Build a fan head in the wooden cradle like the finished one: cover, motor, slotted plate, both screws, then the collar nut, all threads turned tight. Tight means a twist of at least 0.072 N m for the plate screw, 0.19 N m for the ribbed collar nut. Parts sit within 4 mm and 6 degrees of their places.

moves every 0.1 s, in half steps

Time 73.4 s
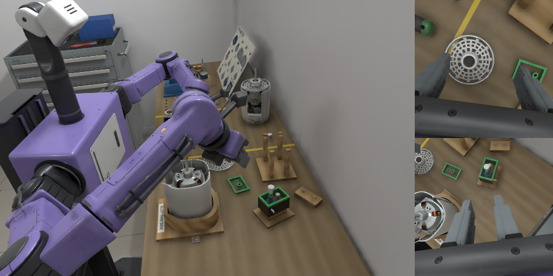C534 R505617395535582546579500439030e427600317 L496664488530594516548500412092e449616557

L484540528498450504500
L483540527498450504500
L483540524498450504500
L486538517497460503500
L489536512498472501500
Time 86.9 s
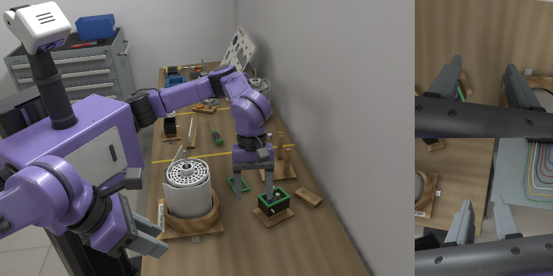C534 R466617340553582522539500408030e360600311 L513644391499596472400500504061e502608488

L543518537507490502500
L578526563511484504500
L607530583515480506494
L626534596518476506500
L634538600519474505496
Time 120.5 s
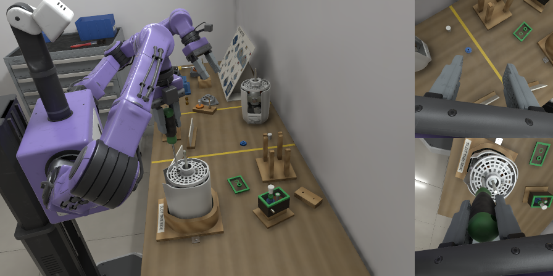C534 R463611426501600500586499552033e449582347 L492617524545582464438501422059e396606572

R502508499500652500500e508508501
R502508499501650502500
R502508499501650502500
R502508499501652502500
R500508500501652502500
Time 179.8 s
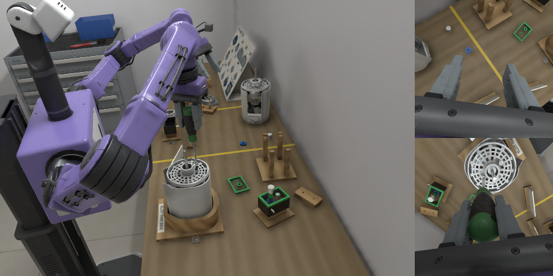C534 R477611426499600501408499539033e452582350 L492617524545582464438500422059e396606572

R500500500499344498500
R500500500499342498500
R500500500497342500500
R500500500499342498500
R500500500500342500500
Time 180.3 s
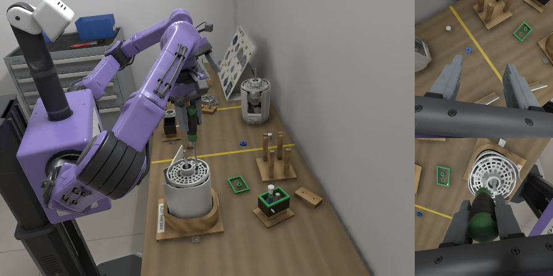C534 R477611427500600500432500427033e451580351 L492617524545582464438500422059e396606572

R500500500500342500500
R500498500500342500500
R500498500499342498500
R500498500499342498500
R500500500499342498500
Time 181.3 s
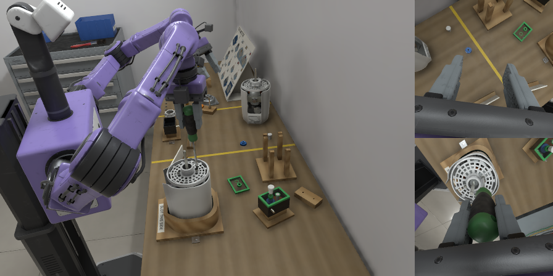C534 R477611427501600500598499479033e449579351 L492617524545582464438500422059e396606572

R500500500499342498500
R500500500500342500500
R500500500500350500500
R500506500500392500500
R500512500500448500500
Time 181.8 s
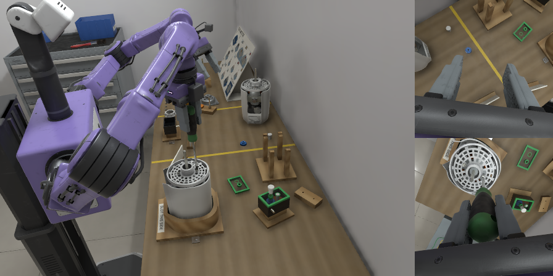C534 R477611426501600501566499575033e449579350 L492617524545582464438500422059e396606572

R500512500500528500500
R500510500500592500500e509510498
R503510500500636500500
R503510500501654502500
R503510500501660502500
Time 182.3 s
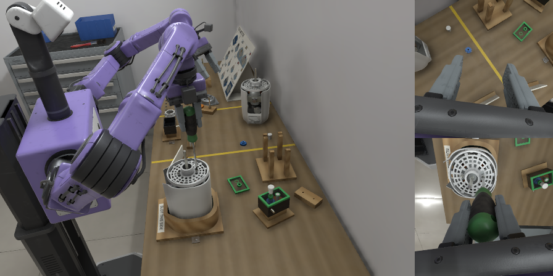C534 R477612427501600500598499521033e450579350 L492617524545582464438501422059e396606572

R502510499503660500500
R502510499501660502500
R502510499501660502500
R503510500501660502500
R501510502501660502500
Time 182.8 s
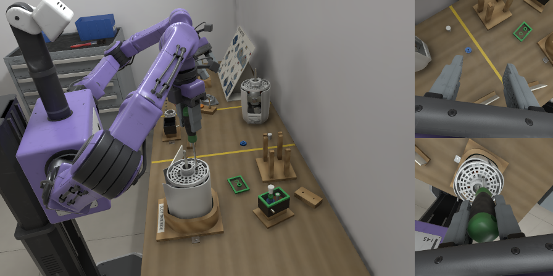C534 R477612426501600500570499429033e450580350 L492617524545582464438501422059e396606572

R501510502501660502500
R501510502501662502500
R503510500501662502500
R503510500501662502500
R503510500501660502500
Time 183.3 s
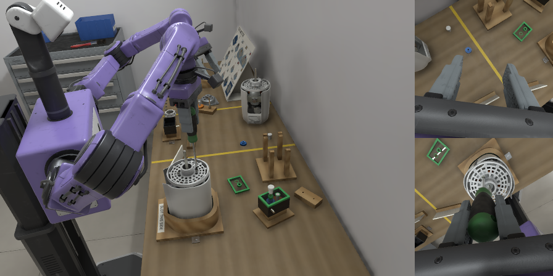C534 R477612426500600499467499406033e450580351 L492617524545582464438501422059e396606572

R501510502501660502500e510514497
R501510502501660502500e512516495
R501510502503660500500
R503510500503660500500
R503510500503660500500
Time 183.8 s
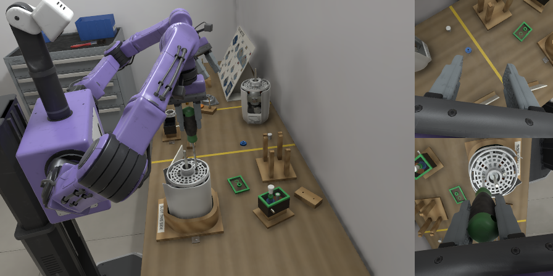C534 R476612426500600500401500487033e452582350 L492617524545582464438501422059e396606572

R503510500501660502500
R503510500501652502500
R503510500501612502500
hold
hold
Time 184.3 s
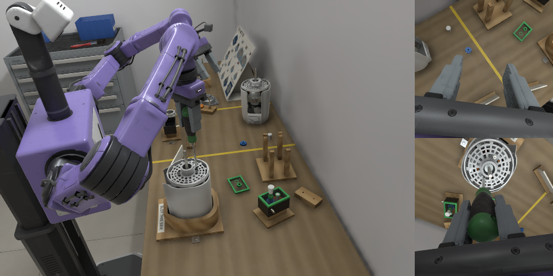C534 R477612426500600501429499570033e452583350 L492617524545582464438501422059e396606572

hold
R503510500500504500500
hold
hold
hold
R503502500
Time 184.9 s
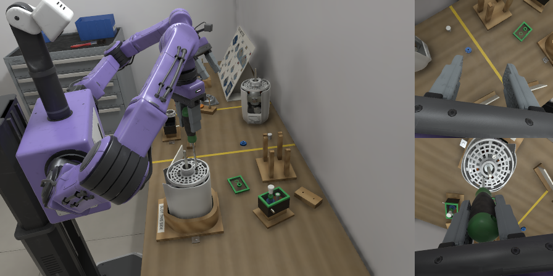C534 R477612426500600501431499572033e452583350 L492617524545582464438501422059e396606572

R503496500500492500500
R503494500500452500500
R500494500502404499500
R500496500500364497500
R497498500500348497500
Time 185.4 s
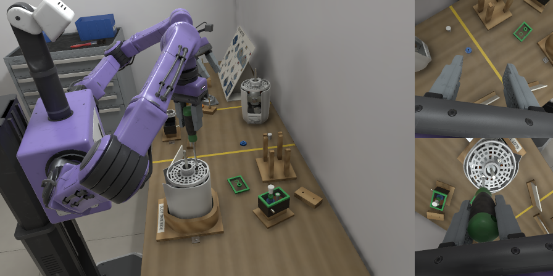C534 R477611426500600501408499539033e452582350 L492617524545582464438500422059e396606572

R500500500499344498500
R500500500497342500500
R500500500497342500500
R500500500499342498500
R500500500500342500500
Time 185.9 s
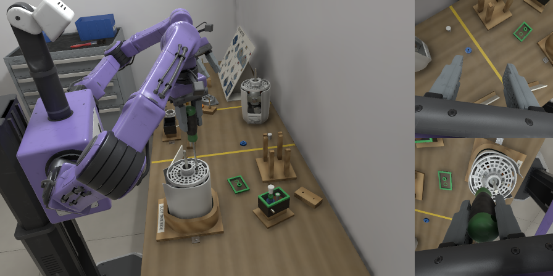C534 R477611426499600500417499444033e451580351 L492617524545582464438500422059e396606572

R500500500500342500500
R500498500500342500500
R500498500499342498500
R500498500499342498500
R500500500499342498500
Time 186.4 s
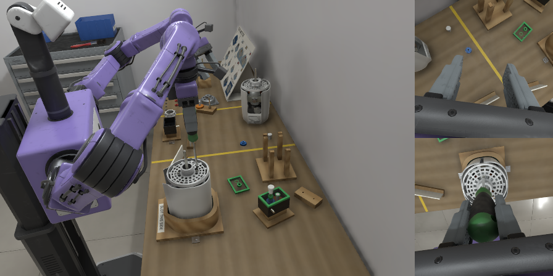C534 R477611426500600499525499403033e450579351 L492617524545582464438500422059e396606572

R500500500500342500500
R500500500500342500500
R500500500500342500500
R500500500500342500500
R500500500499342498500
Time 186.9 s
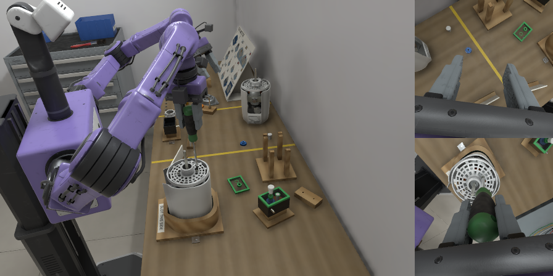C534 R477611426501600500598499479033e449579350 L492617524545582464438500422059e396606572

R500500500499342498500
R500500500499342498500
R500500500500350500500
R500506500500392500500
R500512500500448500500
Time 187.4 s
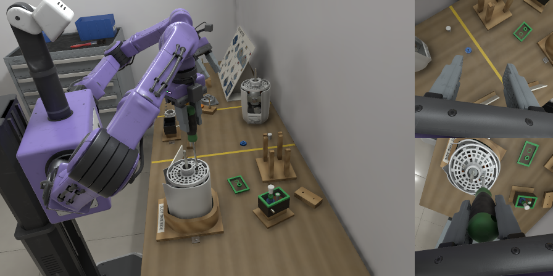C534 R477611426501600500567499575033e449579350 L492617524545582464438500422059e396606572

R500512500500528500500
R500510500500592500500e509510498
R503510500500636500500
R503510500501654502500
R503510500501660502500
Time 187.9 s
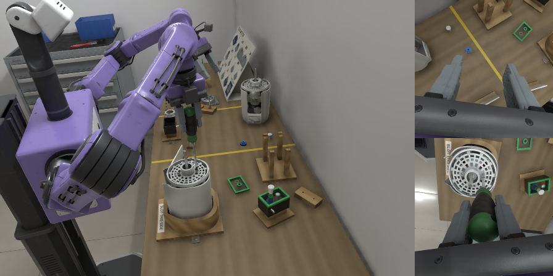C534 R477612427501600500595499531033e450579350 L492617524545582464438501422059e396606572

R502510499503660500500
R502510499501660502500
R503510500501660502500
R503510500501660502500
R503510500501660502500
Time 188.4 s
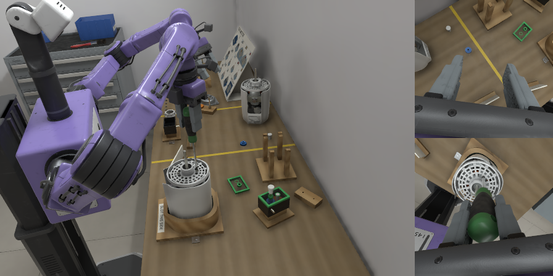C534 R477612426501600499570499429033e450580350 L492617524545582464438501422059e396606572

R500510500500660500500
R501510502501662502500
R501510502501662502500
R503510500501660502500
R503510500501660502500
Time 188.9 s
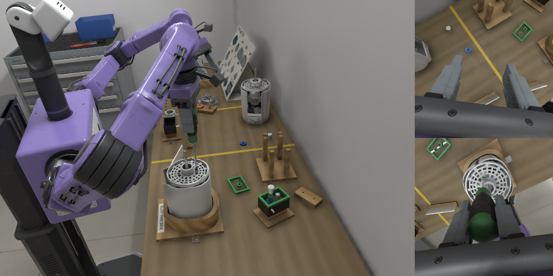C534 R477612426500600499467499406033e450580350 L492617524545582464438501422059e396606572

R503510500501660502500
R503510500501660502500e510516497
R501510502501660502500
R501510502501660502500
R503510500503662500500
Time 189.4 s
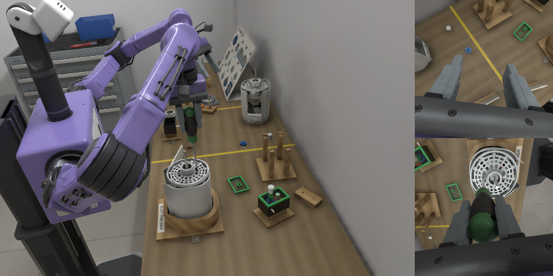C534 R477612426499600500403500476033e451582350 L492617524545582464438501422059e396606572

R503510500503662500500
R503510500503652500500
R503510500501610502500
R503510500500562500500
hold
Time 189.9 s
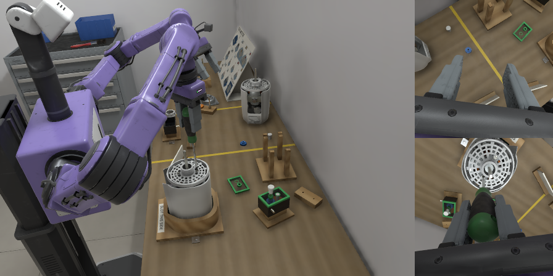C534 R477612426500600501429499570033e452582350 L492617524545582464438501422059e396606572

R503510500500508500500
hold
R503510500
hold
R503506500
R503500500
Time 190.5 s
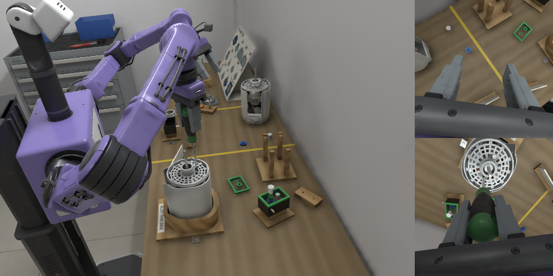C534 R477612426500600501431500572033e452582350 L492617524545582464438501422059e396606572

R503496500500474500500
R502494499500428500500
R500494500502382499500
R500496500500354497500
R499500498499344498500
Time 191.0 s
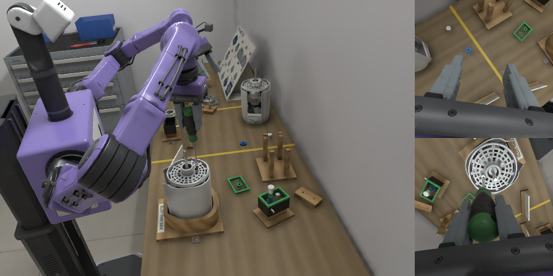C534 R477611426500600501402499518033e451582350 L492617524545582464438501422059e396606572

R500500500499342498500
R500500500499342498500
R500498500500342500500
R500500500499342498500
R500500500499342498500
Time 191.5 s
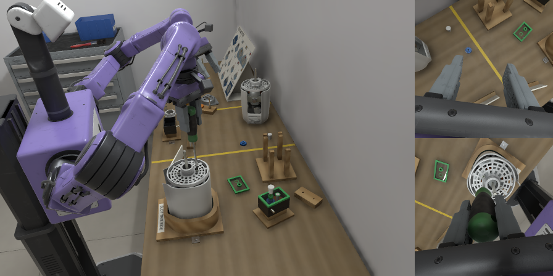C534 R477611426500600500441500420033e450580350 L492617524545582464438500422059e396606572

R500500500499344498500
R500500500500344500500
R500500500500342500500
R500498500500342500500
R500498500499342498500
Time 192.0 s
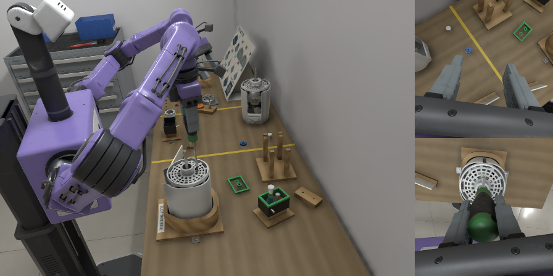C534 R477611426500600499545499411033e450579351 L492617524545582464438500422059e396606572

R500498500499342498500
R500500500499342498500
R500500500500342500500
R500500500500342500500
R500500500500342500500
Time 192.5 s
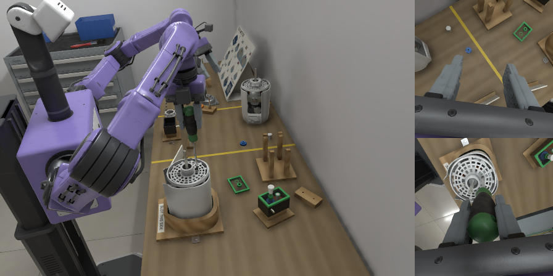C534 R477611426501600500599499490033e449579350 L492617524545582464438500422059e396606572

R500500500500342500500
R498500501499342498500
R498504501500368500500
R500510500500416500500
R500514500500486500500
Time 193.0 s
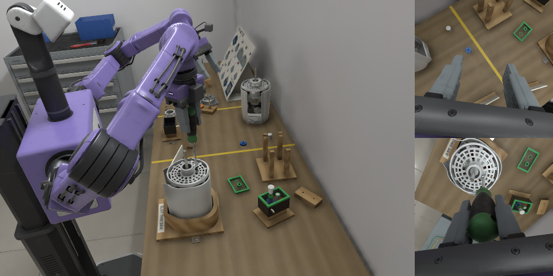C534 R477612426501600501561499579033e449579350 L492617524545582464438501422059e396606572

R502512499500558500500
R503510500500612500500e509508498
R503510500501640502500
R503510500501650502500
R503510500501650502500
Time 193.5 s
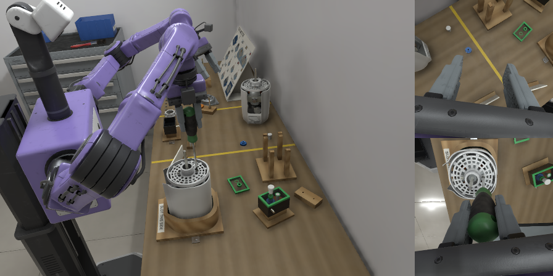C534 R477612426501600500597499524033e449579350 L492617524545582464438501422059e396606572

R502510499500652500500
R503510500500650500500
R502510499501652502500
R502510499501652502500
R502510499501626502500
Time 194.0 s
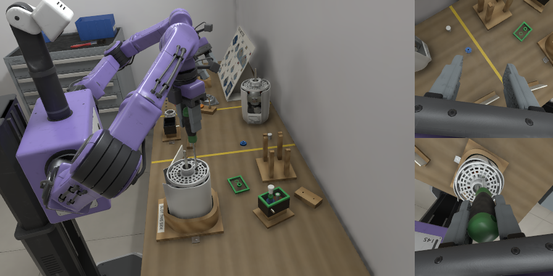C534 R477612426501600500562499421033e450579350 L492617524545582464438501422059e396606572

R503510500500582500500
hold
hold
hold
hold
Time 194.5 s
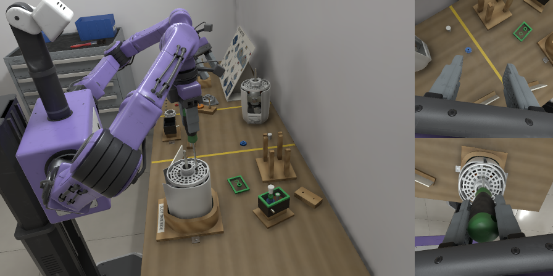C534 R477612426500600499541499409033e450579351 L492617524545582464438501422059e396606572

R502510499501522502500
R502510499500542500500
R503510500500560500500
R503510500500566500500
R503510500501568502500
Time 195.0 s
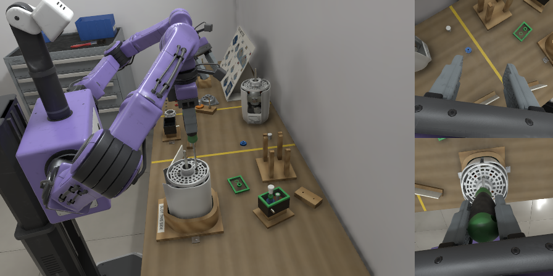C534 R477612426500600499511499401033e450580350 L492617524545582464438501422059e396606572

R502510499501568502500
R502510499501568502500
R502510499500568500500
R501510502500568500500
R501510502500570500500
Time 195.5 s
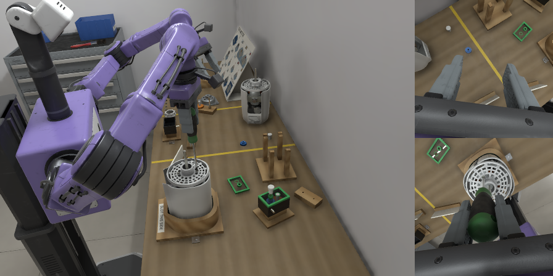C534 R477612426500600500470500405033e450580350 L492617524545582464438501422059e396606572

R503510500501570502500
R503510500501570502500
R503510500501570502500
R503510500501568502500e509512498
R503500500500496500500
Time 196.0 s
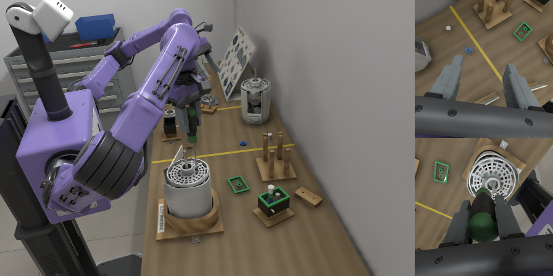C534 R477612426500600500428500431033e450580350 L492617524545582464438501422059e396606572

hold
hold
hold
R500500500
hold
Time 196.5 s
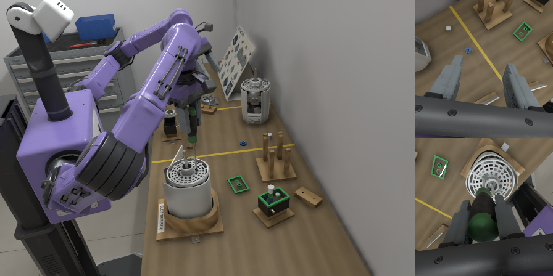C534 R477612426499600500439499421033e451581350 L492617524545582464438501422059e396606572

R500488500 L496506511496510498500
R500474500 L488514526491522495497
R499468506502494499500 L477526550481538490500
R499474514503488500500 L463536569471554487500
R499492537508466501500 L456548582465564490500
